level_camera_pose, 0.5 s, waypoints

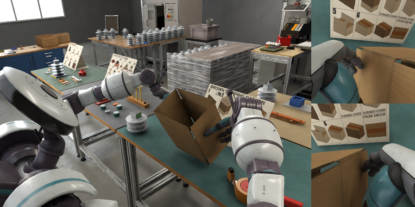R 237 593 951, -69 66 30, 71 53 47, 95, tips 21 0 153, 34 116 155, 9 116 154. L 66 591 1156, 16 66 -73, -63 -50 -59, 97, tips 20 1 153, 30 -117 155, 6 -117 154. Base. Camera 796, -2 41 91, 100 5 0
R559648488431566530571553547095t500500500i500500500m500500500 L516648539516566427437450441097t500500500i500500500m500500500 B500500500

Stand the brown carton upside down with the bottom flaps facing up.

R557652489413547515550582529094t508500500i501498500m500499500 L516651538499548413458420457094t511497501i501502500
